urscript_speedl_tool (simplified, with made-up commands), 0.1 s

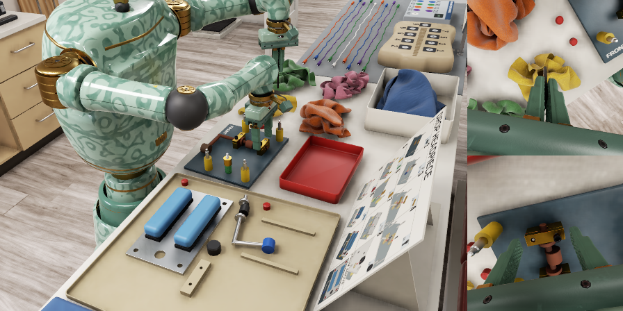R 44 685 1058, 0 100 -1, -49 0 -87, 64. L 104 557 1257, -1 100 0, -99 -1 -16, 4. Base. Camera 737, -3 57 82, 100 6 0

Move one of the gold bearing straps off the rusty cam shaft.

right: speedl(in_tool([-0.001, -0.002, 0.008, 0.00, 0.00, 0.00]), a=5)
right: rq_move(106)
left: speedl(in_tool([0.000, 0.000, 0.000, 0.00, 0.00, 0.00]), a=5)
left: rq_move(255)
set_base([0.000, 0.000, 0.00])
